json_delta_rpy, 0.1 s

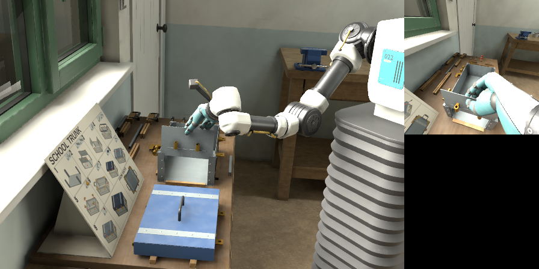R 562 -361 213, 38 -42 -82, -68 -73 6, 0, tips 15 40 123, 24 52 125, 6 53 125, -10 37 59, -21 37 54. Base. Camera 1339 761 765, -55 -74 -38, -81 58 4

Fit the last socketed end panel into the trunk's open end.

{"arm": {"position": {"x": 0.2, "y": 0.0, "z": -2.2}}}
